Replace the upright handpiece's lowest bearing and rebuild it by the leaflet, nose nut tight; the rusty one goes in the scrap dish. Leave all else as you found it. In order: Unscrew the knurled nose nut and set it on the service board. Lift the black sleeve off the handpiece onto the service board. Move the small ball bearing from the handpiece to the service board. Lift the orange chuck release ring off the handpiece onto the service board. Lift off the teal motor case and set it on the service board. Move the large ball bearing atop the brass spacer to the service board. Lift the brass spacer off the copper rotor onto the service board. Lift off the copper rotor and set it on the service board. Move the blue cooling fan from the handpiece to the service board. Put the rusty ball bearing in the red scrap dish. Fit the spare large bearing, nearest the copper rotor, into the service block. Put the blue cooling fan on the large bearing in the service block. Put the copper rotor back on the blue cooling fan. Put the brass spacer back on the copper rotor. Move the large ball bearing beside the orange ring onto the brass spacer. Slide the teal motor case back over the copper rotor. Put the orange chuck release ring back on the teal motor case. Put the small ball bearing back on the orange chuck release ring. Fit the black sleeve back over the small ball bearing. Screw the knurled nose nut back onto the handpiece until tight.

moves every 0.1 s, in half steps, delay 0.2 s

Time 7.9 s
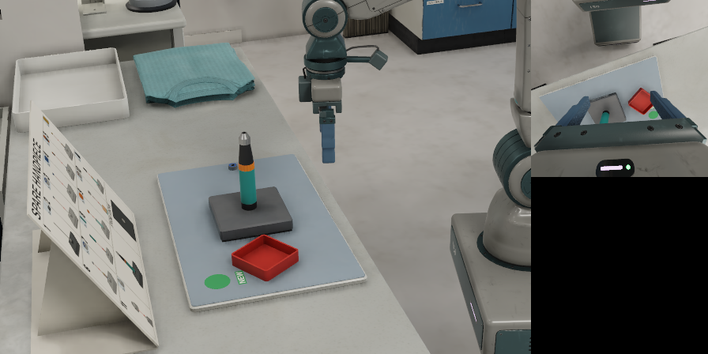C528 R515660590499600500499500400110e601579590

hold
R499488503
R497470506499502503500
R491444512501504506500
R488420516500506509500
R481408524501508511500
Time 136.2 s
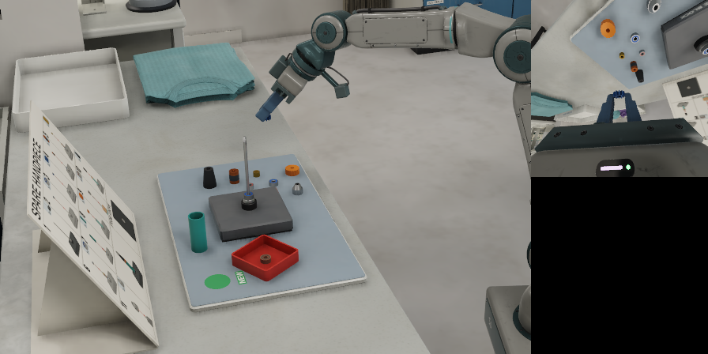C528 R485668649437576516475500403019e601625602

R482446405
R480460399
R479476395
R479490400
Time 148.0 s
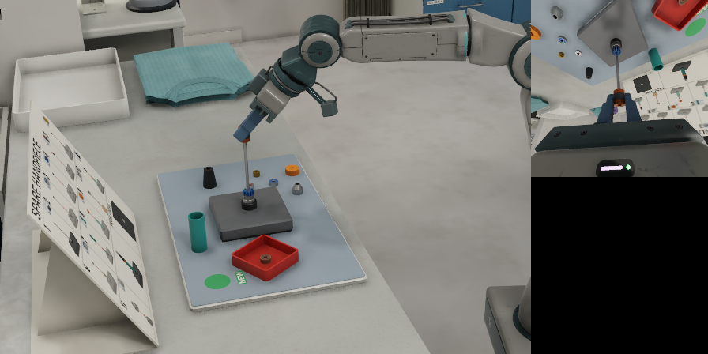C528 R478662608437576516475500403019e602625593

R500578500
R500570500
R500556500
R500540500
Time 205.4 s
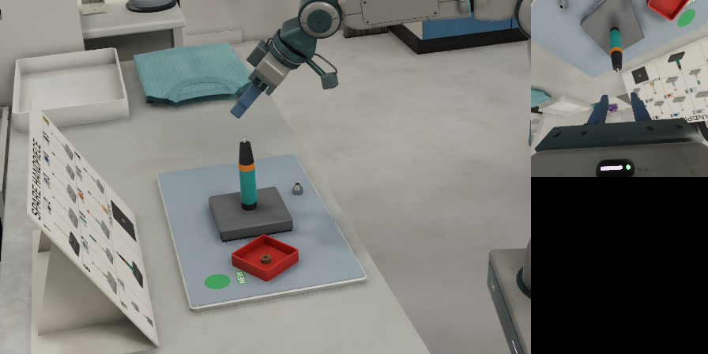C528 R478647608437576516475500403040e602602589

R500456500e500456500
R500456500e500456500
R501454502e500456500
R500458500e500456500
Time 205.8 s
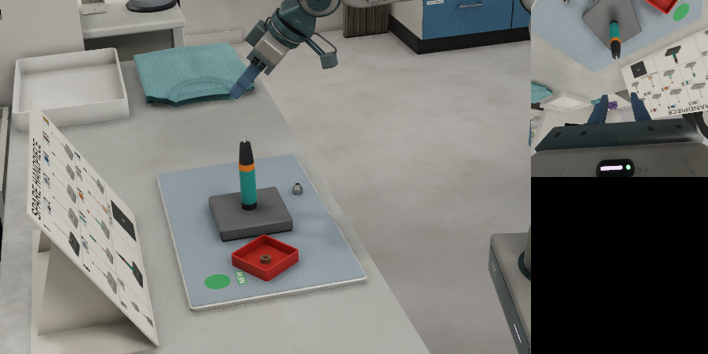C528 R478638608437576516475500403040e602593589

R500462500e500456500
R500472500e498458501
R500484500e500474500
hold
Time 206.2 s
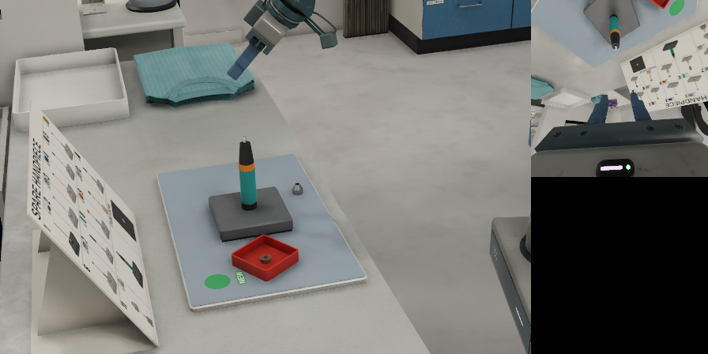C528 R478630608437576516475500403040e602584589

hold
hold
hold
hold
R509510511499500494496
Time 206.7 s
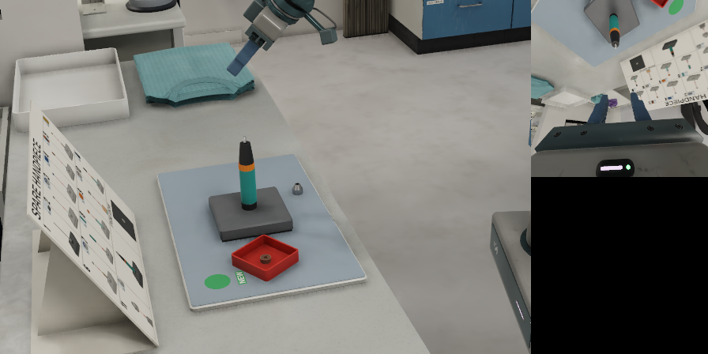C528 R478629608437576516475500403040e602581589

R523524524497500486500
R536544540494500476500
R547556547492500470500
R550564552491500466500
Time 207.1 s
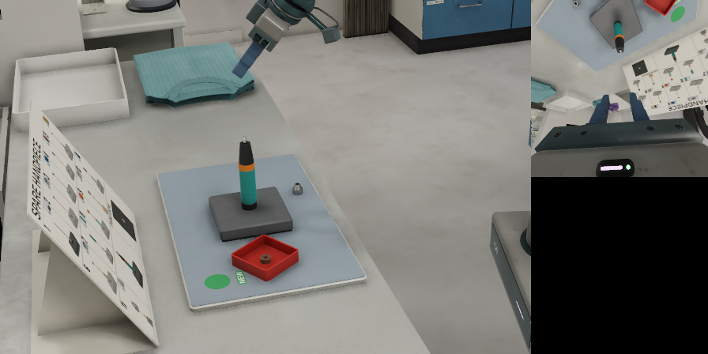C528 R481632611442580514475500403036e602581590

R551564552490500465500
R546564545490500462500
R543566540491500464500
R538576536491500468500
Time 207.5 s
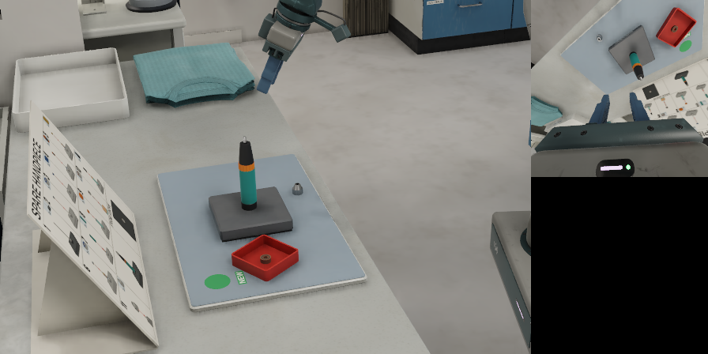C528 R491645621463593509475499403036e598582592

R537586534492500470500
R532596528493500472500
R523602521493500474500
R517604514496500480500
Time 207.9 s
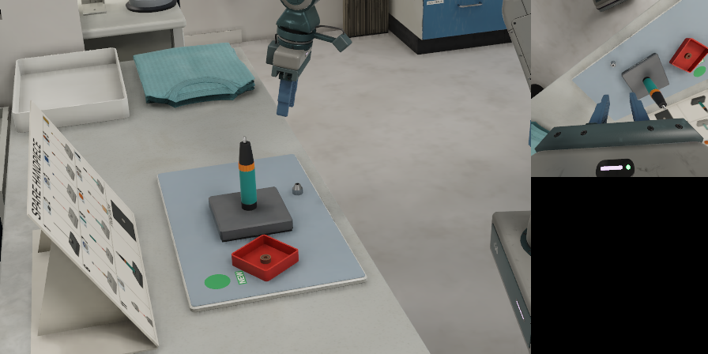C528 R499661629486599503475500403036e589585596

R511600508496500484500
R507588501
R503570501
R503548501
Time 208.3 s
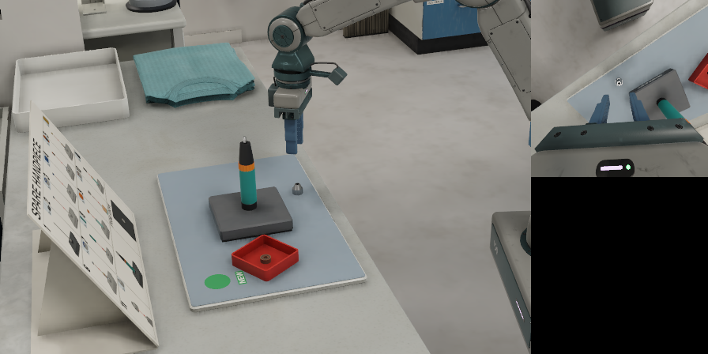C528 R502685631500600499475499403036e576591599

R500532500
R500516500
hold
hold
